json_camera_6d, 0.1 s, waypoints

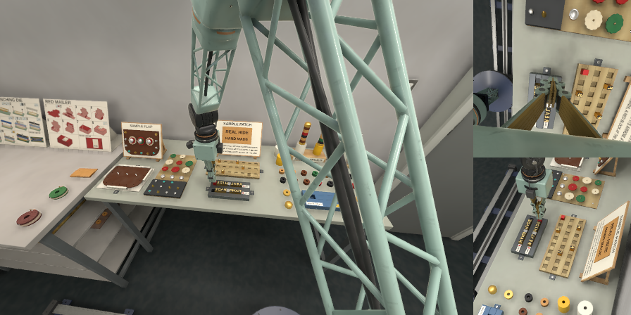R -118 100 801, 0 76 65, 11 -64 76, 0. Camera 660, 0 -76 -65
{"arm": {"position": [-0.118, 0.100, 0.801], "rotation": [-0.994, -0.069, 0.081, 0.107, -0.644, 0.757], "gripper": 0.000}}

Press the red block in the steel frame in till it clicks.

{"arm": {"position": [-0.118, 0.113, 0.812], "rotation": [-0.995, -0.065, 0.080, 0.103, -0.642, 0.760], "gripper": 0.000}}
